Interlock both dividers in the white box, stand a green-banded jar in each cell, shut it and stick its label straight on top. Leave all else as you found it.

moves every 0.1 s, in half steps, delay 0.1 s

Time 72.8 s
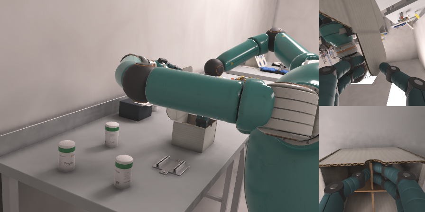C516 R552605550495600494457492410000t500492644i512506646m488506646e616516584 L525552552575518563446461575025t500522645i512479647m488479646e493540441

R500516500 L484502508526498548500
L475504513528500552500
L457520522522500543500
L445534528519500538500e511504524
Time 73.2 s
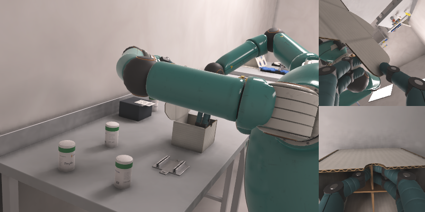C516 R551607550494600494457492410000t500492644i512506646m488506646e615516584 L520553555567530568464432564026t500522645i512479647m488479646e493536441

L456548524522500543500e506508512
L473554515528500552500t500498499
L489558507528498558500t500494499i500504499m500502500
L496556502528498558500t500489497i500507498m500505499
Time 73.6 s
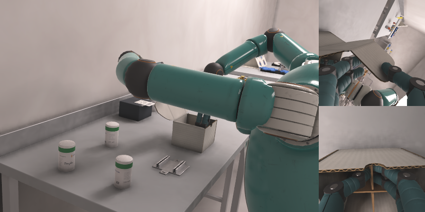C516 R551607550494600494456492410000t500492644i512506646m488506646e615516584 L512563559555538575491414550029t500525646i512478647m488479646e494538443

L500550500526500551500t500485495i500509497m500508497
L501540498520500539500t500489496i500506498m500506498
L504512498504500508500t500494499i500503500m500503500
L507480495486500476500t500499500i500501500m500499501
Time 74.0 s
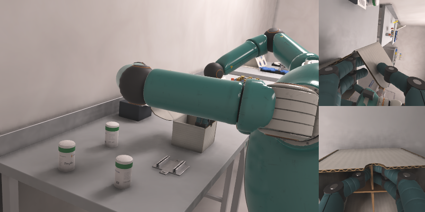C516 R551607550494600494457492410000t500492644i512506646m488506646e615516584 L512572559542540581520409535014t500517644i512485645m488486644e492541438

L509458495475500455500t500500501i500500501
Rt500521488i500483492m500481490 L512452494470500444500m500498501
R500506500t500507497i500494498m500493497 L516454492470500441500t500500501
R500504500t500499500i500501500m500501500 L517460491472500442500t500501501i500501500m500498501
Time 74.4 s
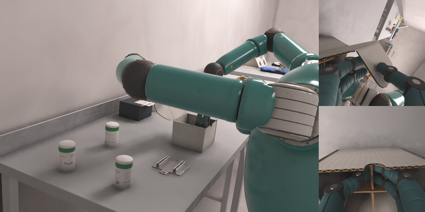C516 R551607550494600494457492410000t500492644i512506646m488506646e615516584 L515563557556538574488415552016t500517645i512483647m488485645e493538440

R502502501t500498500i500502500m500502500 L516468492475502450500
R502500501t500497500i500503500m500503500 L512476494480502461500m500500501
Rt500497500i500504500m500504500 L507488498489500479500t500504500i500496500m500496501
Rt500494500i500507500m500507500 L501496498496500492500m500495500
